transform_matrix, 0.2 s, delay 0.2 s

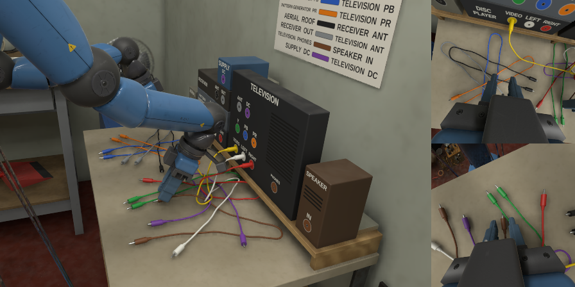R 430 8 810, -46 11 -88, 23 97 0, 27. L 490 277 903, 42 0 -91, -1 -100 0, 27. Base. Camera 235 -730 1308, 36 83 -43, 92 -38 5
right matrix: -0.860 0.226 -0.458 0.430 0.200 0.974 0.106 0.008 0.470 -0.001 -0.882 0.810; gripper: 0.027
left matrix: 0.906 -0.006 0.423 0.490 -0.005 -1.000 -0.002 0.277 0.423 0.000 -0.906 0.903; gripper: 0.027
base: 0.000 0.000 0.000

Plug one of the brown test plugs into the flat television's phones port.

right matrix: -0.847 0.226 -0.482 0.429 0.196 0.974 0.112 0.008 0.495 0.000 -0.869 0.799; gripper: 0.000
left matrix: 0.906 -0.006 0.423 0.489 -0.005 -1.000 -0.003 0.277 0.423 0.000 -0.906 0.904
